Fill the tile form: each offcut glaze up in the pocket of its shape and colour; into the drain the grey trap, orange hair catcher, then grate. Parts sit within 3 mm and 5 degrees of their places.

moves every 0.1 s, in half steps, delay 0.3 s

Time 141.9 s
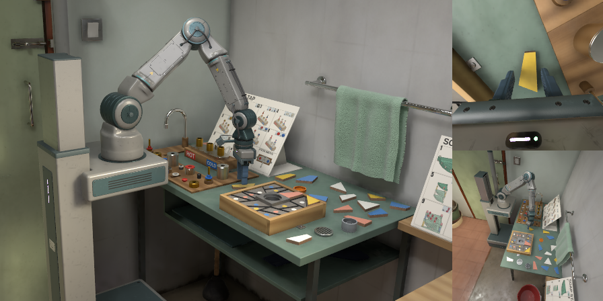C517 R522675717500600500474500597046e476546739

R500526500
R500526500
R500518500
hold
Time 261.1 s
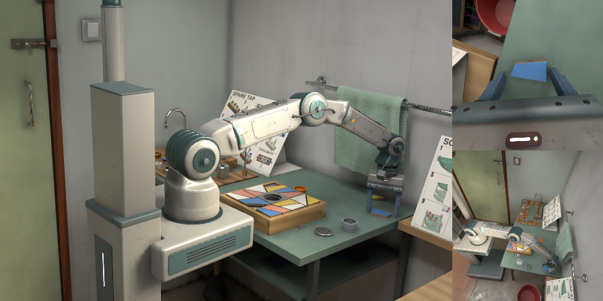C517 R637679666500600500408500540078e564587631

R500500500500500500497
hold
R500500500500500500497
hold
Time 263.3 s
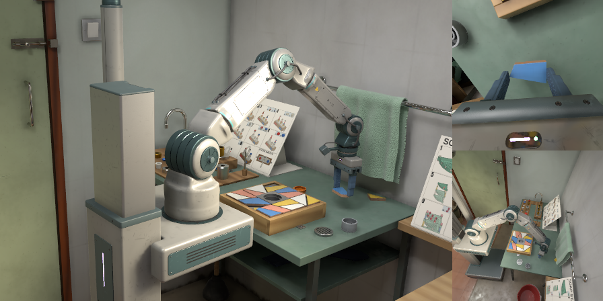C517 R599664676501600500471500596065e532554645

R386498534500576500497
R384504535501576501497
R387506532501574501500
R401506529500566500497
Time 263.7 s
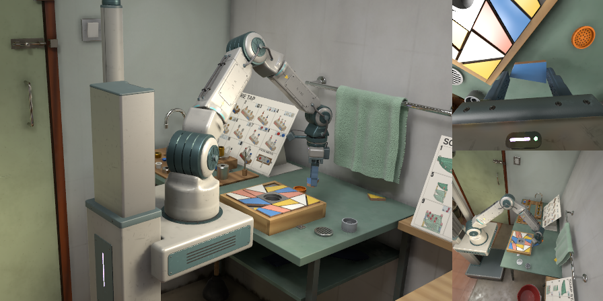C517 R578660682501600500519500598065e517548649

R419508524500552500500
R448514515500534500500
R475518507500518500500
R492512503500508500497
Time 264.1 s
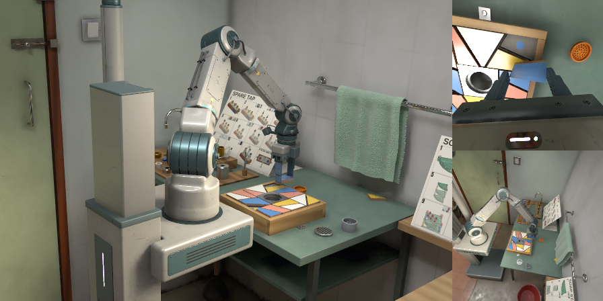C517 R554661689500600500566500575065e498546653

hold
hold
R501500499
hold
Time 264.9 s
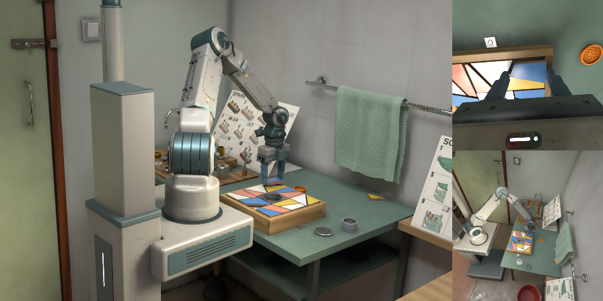C517 R546665691500600500578500562065e492547655

R500508500
R500506500
hold
R499500499500500500497
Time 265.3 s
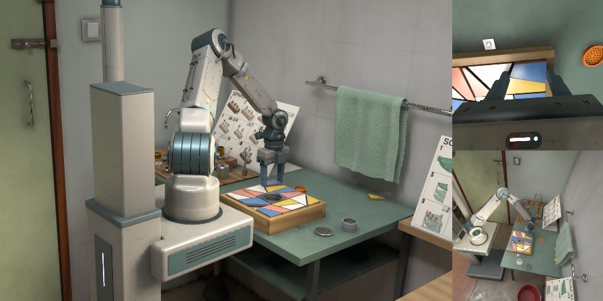C517 R546668691500600500579500562065e493549656

R499500499500500500497
R500500500500500500497
R500500500500500500497
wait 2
R500500500500500500510
R500500500500500500506
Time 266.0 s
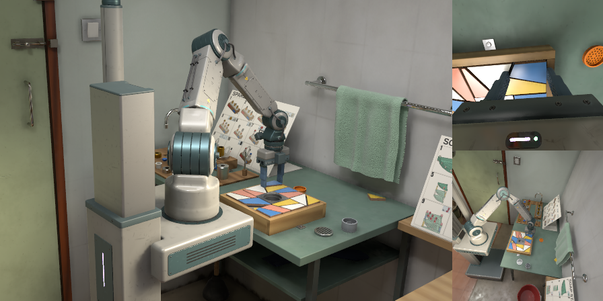C517 R546668691500600500579500562065e493549657

hold
hold
R500494500
R500484500
R517478499499492499500
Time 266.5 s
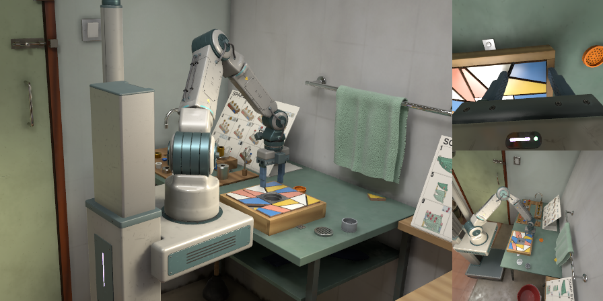C517 R546668691500600500579500562071e493549657

R547484499494476495500e510510507
R581490500490458491460
R605492501487444485460
R617492499488436481460
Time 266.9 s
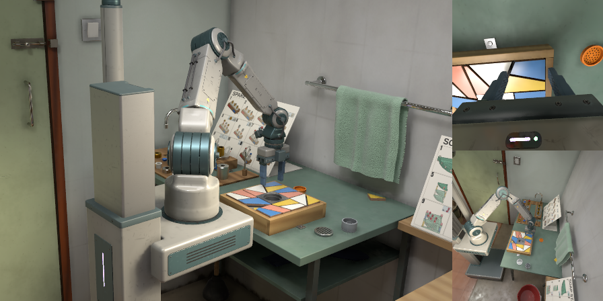C517 R548664691501600499576500565071e494549656

R622498500489434479469
R622504500490434478500
R622508500493434478500
R620512499497434476500
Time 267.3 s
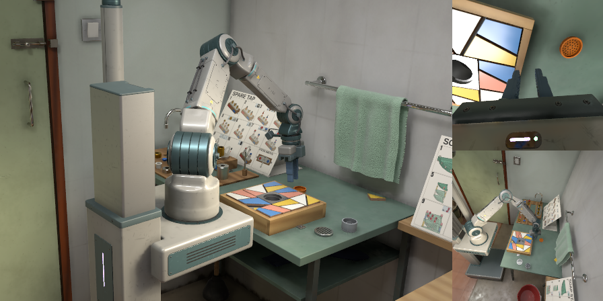C517 R568663691512599493548500588013e501553658

R620516499502434477500
R619520500505434477500
R619522500507434477500
R616524500509436478500
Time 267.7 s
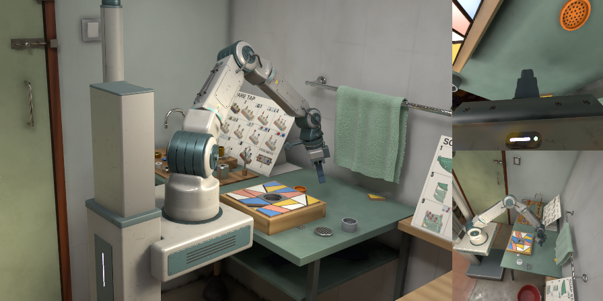C517 R594665692530595499501501600000e515557657

R609524499510440480500
R594522510511456485500
R575518528507478493500
R553516537
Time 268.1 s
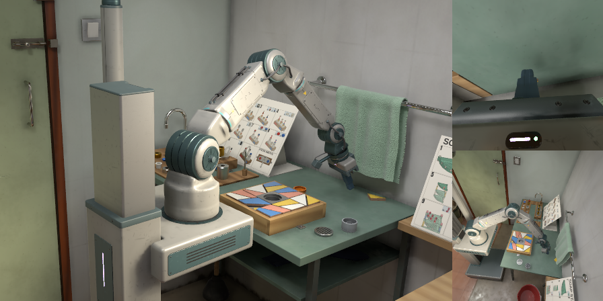C517 R619670692541589520455500589000e538561645

R533514532
R519506517
hold
hold
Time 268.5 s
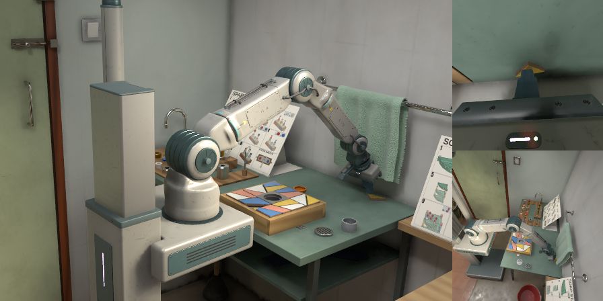C517 R636674697541585532437501578000e555574637

hold
R500500500
hold
hold
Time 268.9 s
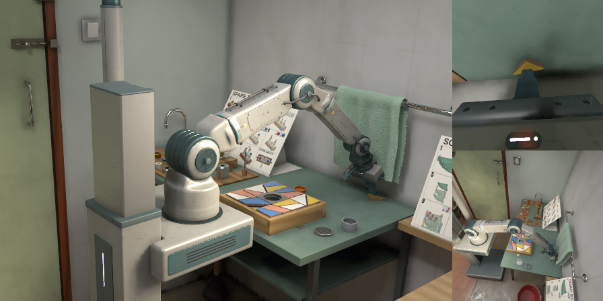C517 R638675699541585532437500578000e555575637

hold
hold
hold
R512510505
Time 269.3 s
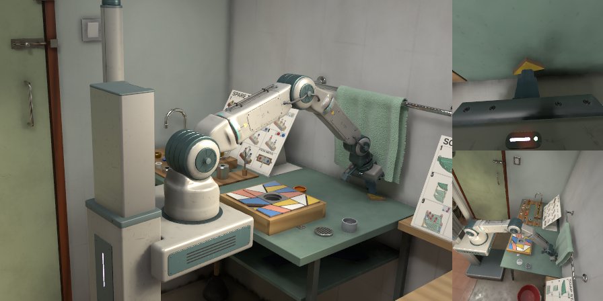C517 R638675699541585533437500578000e555575637

R520520510
R516524509
R501518501
R484512488
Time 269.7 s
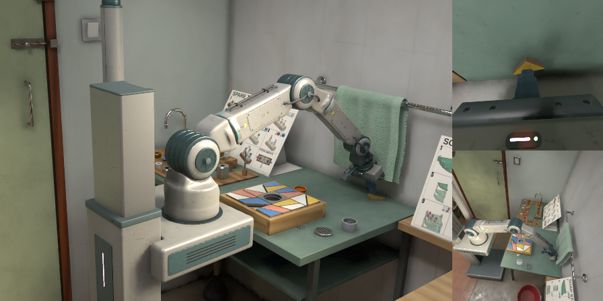C517 R639676700541585532438500578000e556579638

R466512475
R447510460
R435510452
R434510448
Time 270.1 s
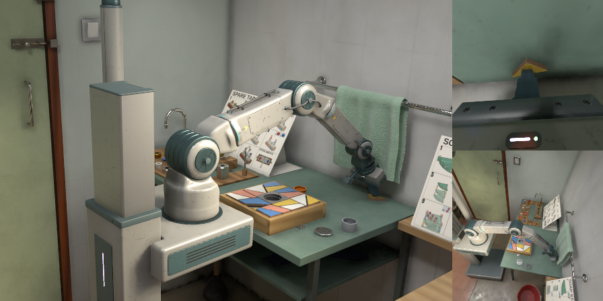C517 R640678700542585533438500578000e556579638

R435510449
R443510456
R453508465
R472498480
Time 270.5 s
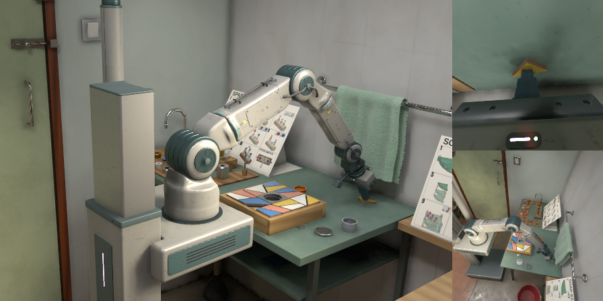C517 R629678691542584533438500578000e554567634

R487490491497504506540
R496488496495520509540
R497492497491540516535
R496496502488560522500
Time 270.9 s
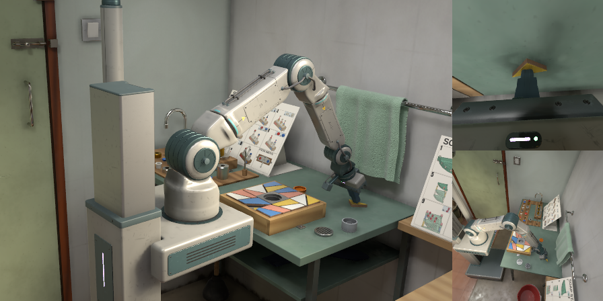C517 R620678684542585533438500578000e552560630

R496494502489574527500
R493494502493580531500
R493496499497582533500
R494498497503580532500
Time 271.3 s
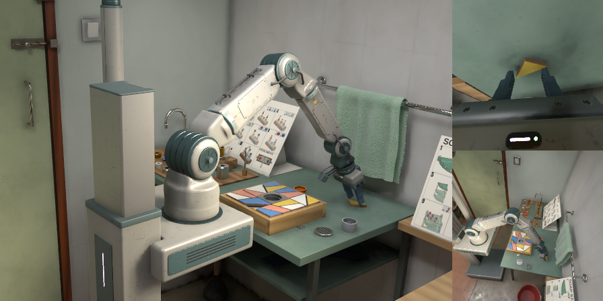C517 R619676683537592514467499594047e538565648

R493498499506578532500
R494498497508570527500
R494500497510558522500
R497502497509540514500
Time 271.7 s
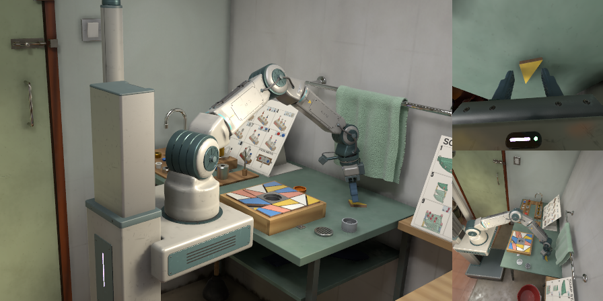C517 R617675684516599496526499597047e539576654

R499504499506524508500
R500504500504512504500
hold
hold
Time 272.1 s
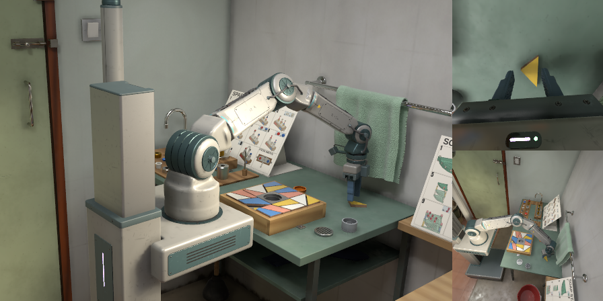C517 R617675683502600498558500582047e543579652

R499498499
hold
hold
R502512504
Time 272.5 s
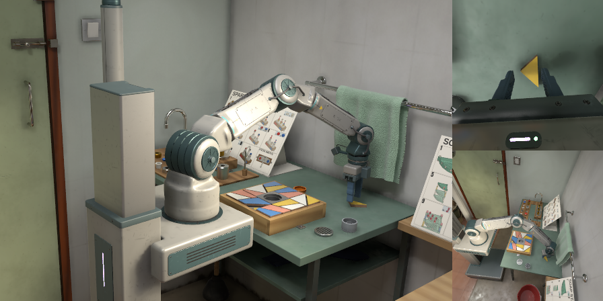C517 R617675683500600500562500578047e544580651

R503522506
R503524503
R501516501
R500510500
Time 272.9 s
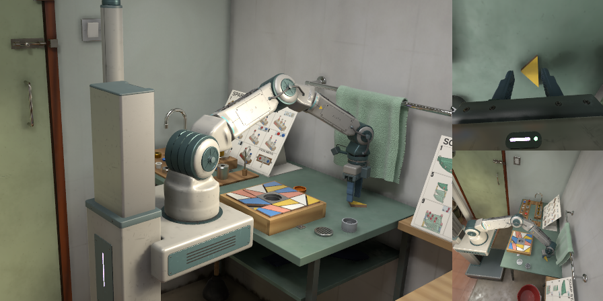C517 R617676684500600500562500578047e544580651

R500504500500500500497
R500500500500500500497
R500500500500500500497
hold
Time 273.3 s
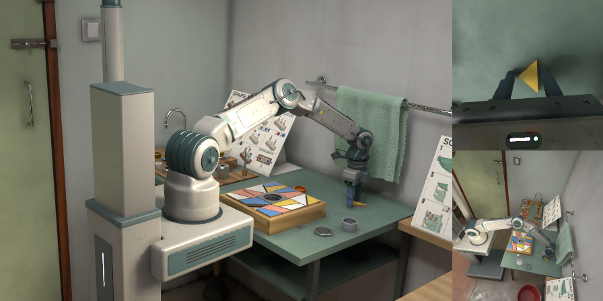C517 R617680684500600500562500578047e545583651

R500500500500500500497
hold
R500498500500500500497
hold
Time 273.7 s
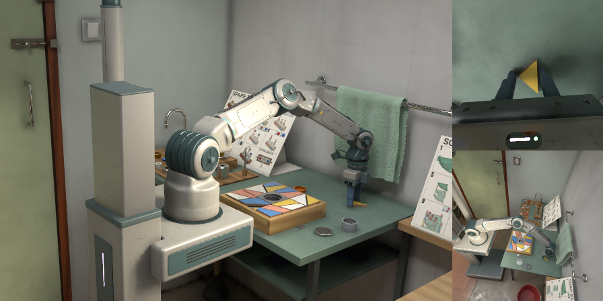C517 R617680684500600500562500578041e545583651

R500500500500500500497
hold
R500500500500500500497
hold
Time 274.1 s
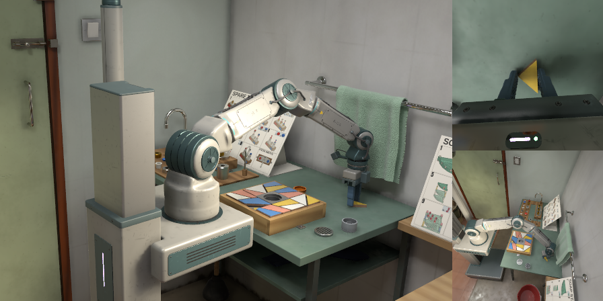C517 R617680684500600500562500578035e545583651

R500498500500500500497
R500488500500500500497
R496474496500500500497
R474464487500494500497
R446462476500488500497
R419454464500484500497
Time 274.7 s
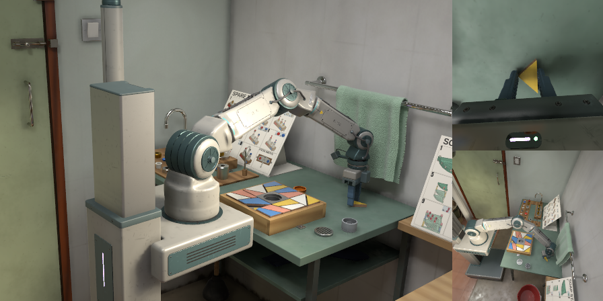C517 R617678684500600500562500578033e545581651

R404448456500480500497e427394491
R397444452499478501497
R393448451497476500497
R390462449497476500497
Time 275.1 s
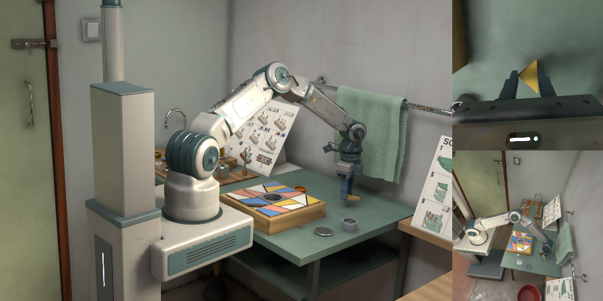C517 R607671679500600500556500583033e537567651

R386478447499476501497
R386490447499476501497
R386496447499474501497
R384500446499474501500
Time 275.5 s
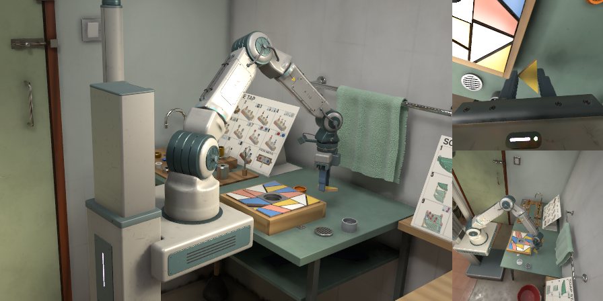C517 R584661669501600500541500591033e521546645

R384504446500476500500
R384506446500476500500
R388508447499476501497
R403508455499478501500
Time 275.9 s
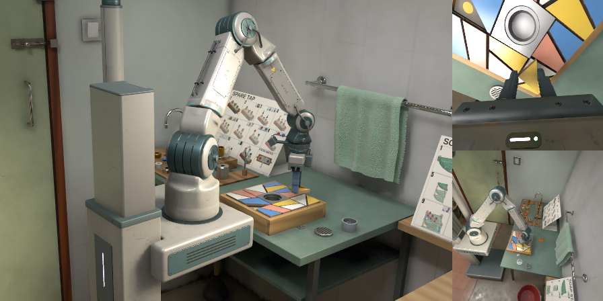C517 R557660655500600500521500598033e507530632

R422510464499482501500
R448516477499488501500
R471518487
R491512495
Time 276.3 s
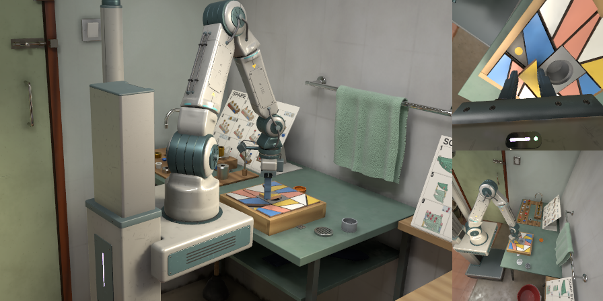C517 R535662645500600500505500600033e501524625

R499504499
hold
hold
R499504501
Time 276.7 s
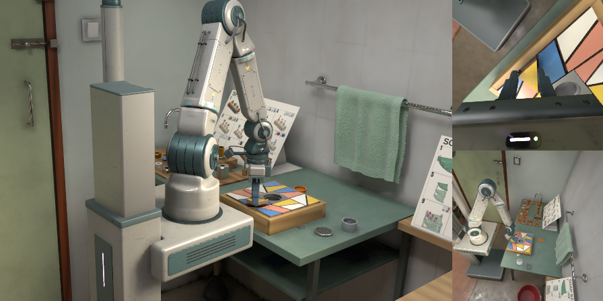C517 R529665642500600499501501600033e501525625

R497508500500502500500
R497512500
R497512500
R500510500
R500506500
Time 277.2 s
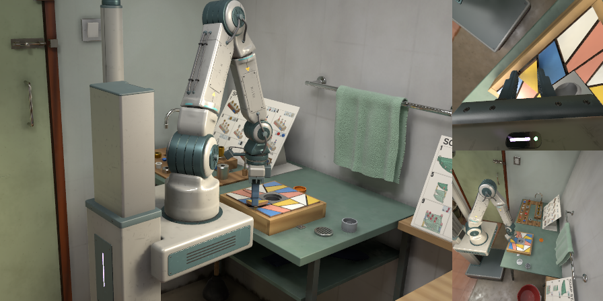C517 R529665642500600499502501600033e502525626

hold
R500502500
hold
hold
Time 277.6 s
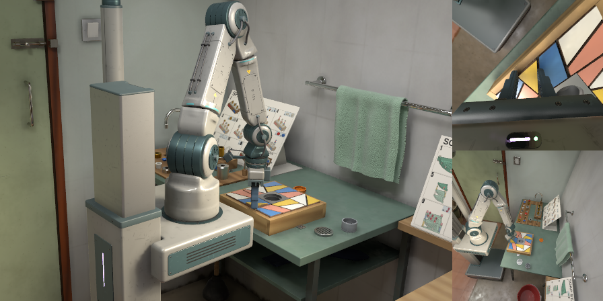C517 R529667642500600499502501600033e504526627

R500502500500500500510
R500502500500500500506
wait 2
R500494500
R500482500
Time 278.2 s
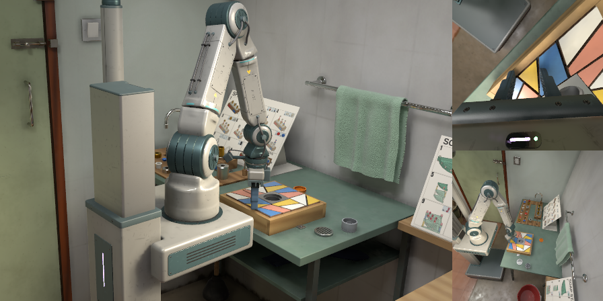C517 R529668642500600499502501600039e504526627

R518478498
R549482493
R584488490500500500461
R611488488e545514504
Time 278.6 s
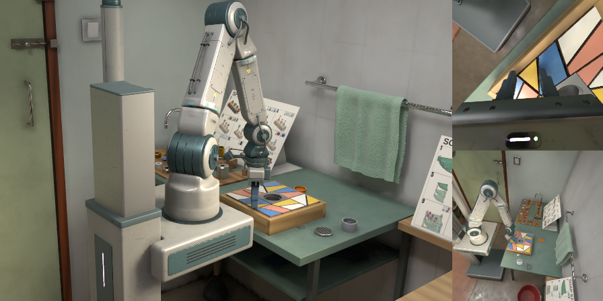C517 R529665642500600499502501600039e502525625

R624490486
R630492485
R631498484
R631504484
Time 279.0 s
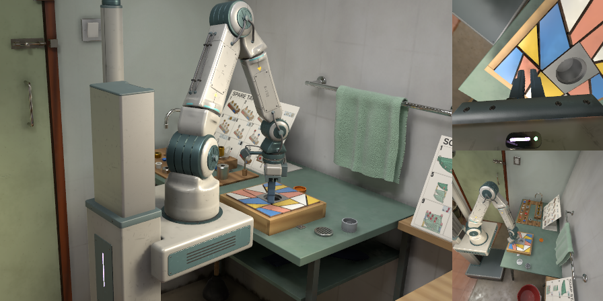C517 R545663641500600500502500600000e508526625

R628512484
R627520486
R615524486
R599524490
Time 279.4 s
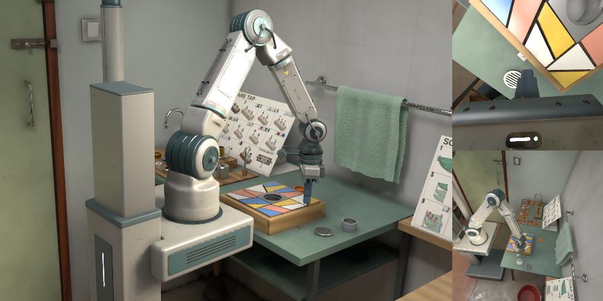C517 R573662638500600500502500600000e523533627

R569524492
R539524495
R518520498
hold
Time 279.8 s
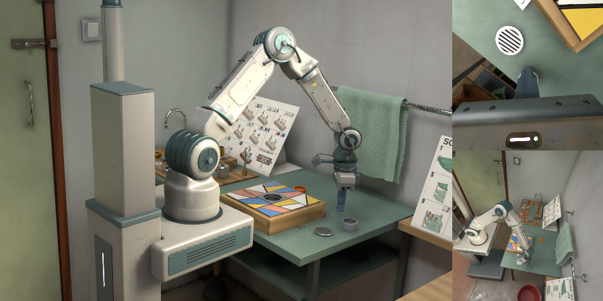C517 R599667635500600500502500600000e541546628

hold
hold
hold
hold
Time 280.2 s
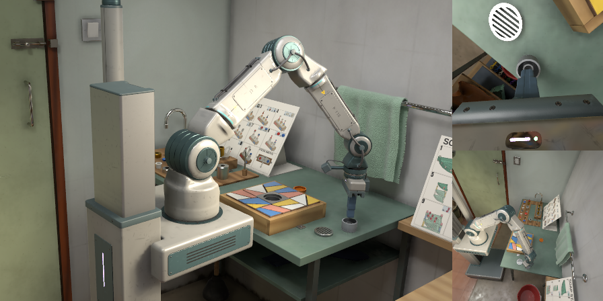C517 R603671635500600500502500600000e543548628

R501512501
R501524501
R501526501
R499518501
R497510500
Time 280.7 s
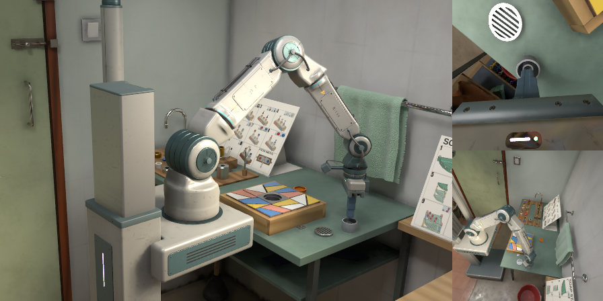C517 R603671635500600500502500600000e544549628

R499504499500500500521
hold
hold
hold
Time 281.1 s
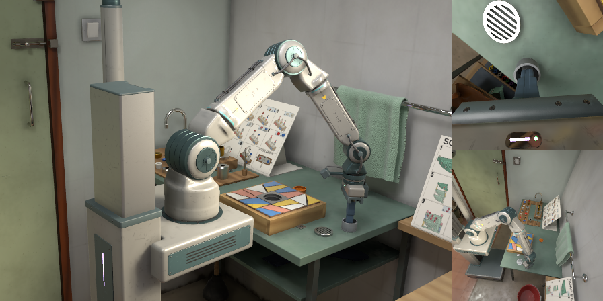C517 R603676635500600500502500600000e545551629

hold
hold
hold
hold
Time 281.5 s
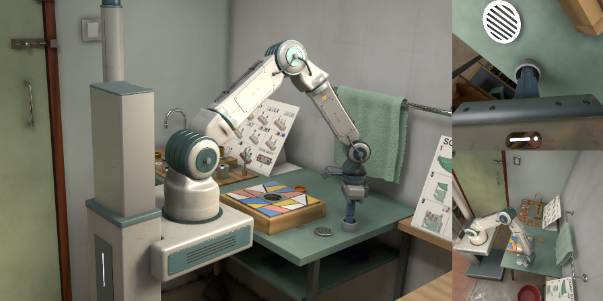C517 R603676635500600500502500600012e545551629

R500498500
R500486500
R497472503
R479462511
R456454522
R434442531
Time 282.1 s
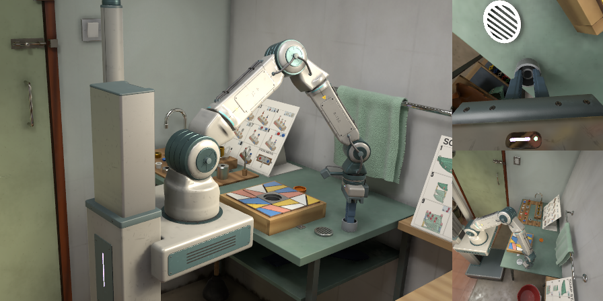C517 R603674635500600500502500600018e544549628

R420434538e417444508
R409444544
R400462550
R398480550
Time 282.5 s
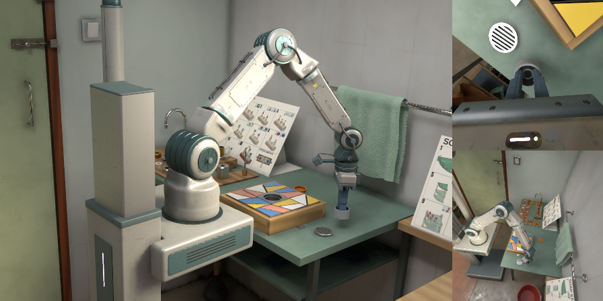C517 R595665639500600500502500600018e535542629

R395492550
R392502553
R393508552
R407510545
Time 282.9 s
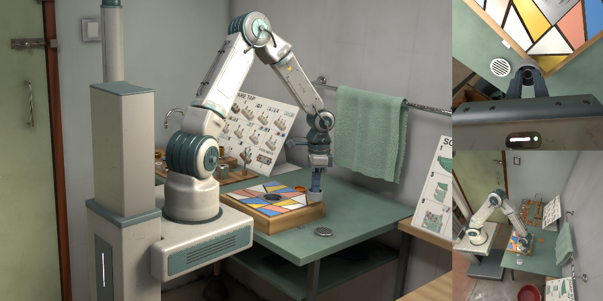C517 R574656649500600500502500600018e518532630

R427512536
R453516522
R475518510
R492512503
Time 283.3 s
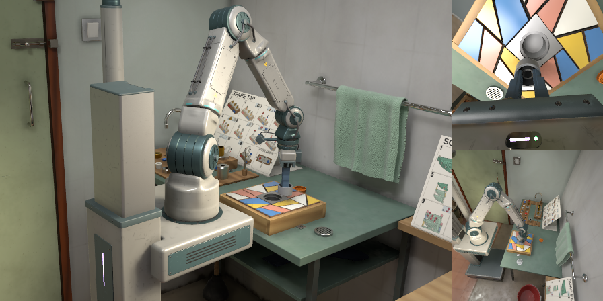C517 R552657659500600499502501600018e505529632

hold
hold
R500500500
hold
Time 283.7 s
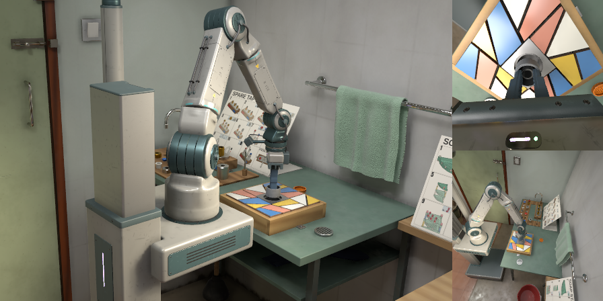C517 R545660662500600499502501600018e503530634

R499508501
R499514501
R500514503
R500512500
R500512500
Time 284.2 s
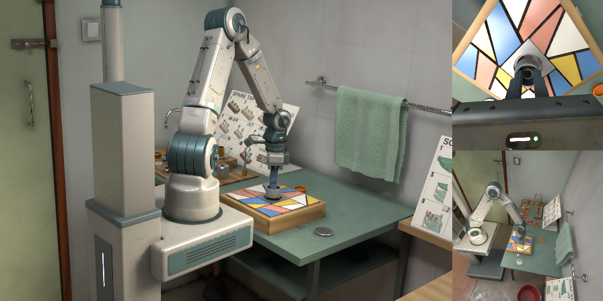C517 R545661662500600500502500600018e503531634

R500514500
R500510500
R500506500
hold
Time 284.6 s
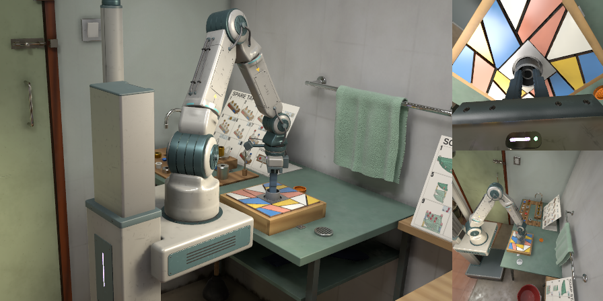C517 R545664662500600499502501600018e504532636

R500502500
hold
hold
R501510499
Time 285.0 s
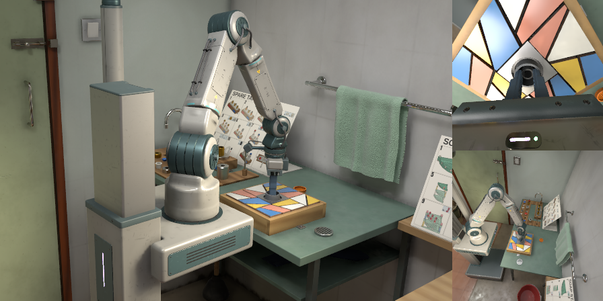C517 R545666663500600500502500600018e505533637

R501522499
R500530500
R499530501
R500524500
